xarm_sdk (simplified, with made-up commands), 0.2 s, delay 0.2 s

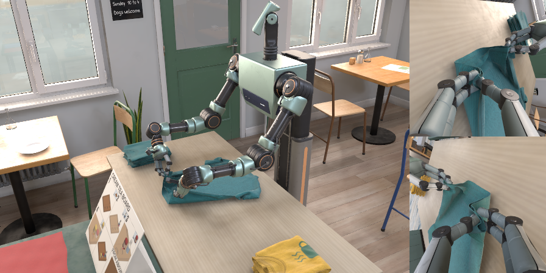R 573 -88 78, 3 72 -69, 51 -60 -61, 0, tips 0 -4 142, 12 7 144, -12 5 144. L 573 73 77, 3 -72 -69, -51 -61 61, 0, tips 0 4 146, 12 -6 148, -12 -2 146. Base. Camera 1043 1444 1035, -37 -82 -43, -91 42 -4
right.set_servo_cartesian([573.3, -87.7, 77.7, -138.5, -22.7, 21.4])
right.set_gripper_position(0)
right.move_thumb(0.0, -4.5, 141.8)
right.move_index(11.5, 7.0, 144.3)
right.move_middle(-11.5, 5.0, 144.4)
left.set_servo_cartesian([573.1, 73.3, 76.9, 138.6, -22.6, -21.4])
left.set_gripper_position(0)
left.move_thumb(0.0, 4.1, 145.9)
left.move_index(11.5, -6.4, 148.5)
left.move_middle(-11.5, -2.3, 146.1)
base.move(0.0, 0.0, 0.0)

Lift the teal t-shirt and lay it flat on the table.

right.set_servo_cartesian([569.2, -71.8, 63.9, -133.8, -13.2, 10.4])
right.move_thumb(0.0, 10.8, 133.0)
right.move_index(11.5, -5.6, 138.2)
right.move_middle(-11.5, -7.8, 137.8)
left.set_servo_cartesian([569.5, 56.8, 63.1, 133.9, -13.3, -10.6])
left.move_thumb(0.0, -21.4, 130.3)
left.move_index(11.5, 16.9, 136.5)
left.move_middle(-11.5, 15.4, 136.3)
base.move(0.0, 0.1, 0.0)
